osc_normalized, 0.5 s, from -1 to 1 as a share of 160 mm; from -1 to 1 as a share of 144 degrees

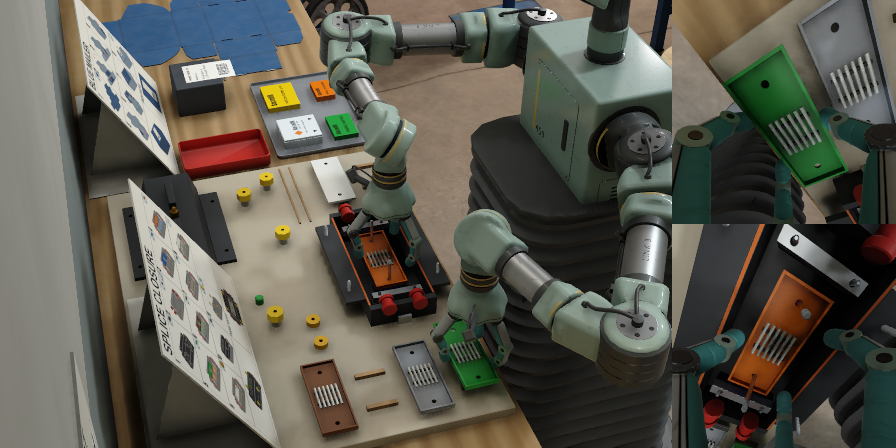R 407 2 74, 1 0 -100, -100 0 -1, 90, tips 0 -53 147, 46 27 147, -46 27 146. L 346 278 61, 0 0 -100, 100 0 0, 69, tips 0 48 147, 34 -21 146, -34 -21 146. Base. Camera 851 1388 1291, -19 -76 -62, -96 26 -2

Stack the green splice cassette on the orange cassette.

[0.020, -0.315, 0.177, 0.000, 0.000, 0.000, -0.28, 0.000, 0.000, 0.000, 0.000, 0.000, 0.000, 0.000, 0.000, 0.000, 0.150, -0.673, 0.269, 0.000, 0.000, 0.000, 0.24, 0.000, 0.000, 0.000, 0.007, 0.007, 0.000, 0.000, 0.000, 0.000, 0.000, 0.000, 0.000]
